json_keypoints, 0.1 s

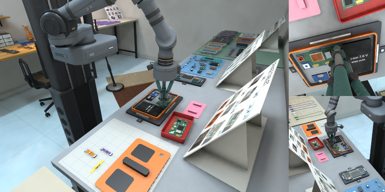R 496 66 36, 0 0 -100, 50 -87 0, 3. Base. Camera 800 -538 488, -48 71 -52, 83 55 -2
{"arm": {"points": [496.4, 66.0, 156.3, 490.8, 76.0, 36.3, 502.1, 56.3, 36.3]}, "base": [0.0, 0.0, 0.000]}

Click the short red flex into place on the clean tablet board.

{"arm": {"points": [497.1, 66.3, 162.6, 492.0, 74.9, 42.6, 501.9, 57.6, 42.6]}}
